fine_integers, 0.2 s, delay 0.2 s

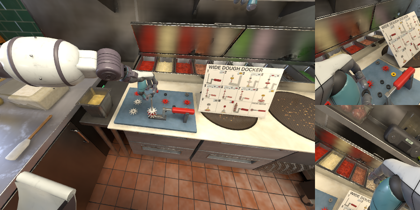R 682 -125 1461, 0 0 -100, 100 0 0, 119, tips 21 -14 152, 30 130 154, 6 130 155. L 563 154 1104, -4 -32 -95, -97 25 -4, 6, tips 24 -38 134, 27 -73 136, 9 -55 80. Base. Head 14 48. Camera 156 20 1501, 65 17 -74, 25 -97 0
68213,-12499,146098,-22184,-22190,24,11900,2126,-1356,15191,2995,12956,15361,573,13025,15452,56300,15401,110441,17603,-22947,3331,556,2427,-3792,13358,2693,-7274,13571,891,-5502,7993,0,0,0,2527,8332

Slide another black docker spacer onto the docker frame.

68211,-12494,146093,-22182,-22189,24,11900,2124,-1353,15192,2996,12954,15362,572,13023,15453,56233,15429,104796,17613,-22958,3347,0,2478,-4229,13165,2775,-6799,13350,889,-5492,7991,2,-9,2,2521,8304
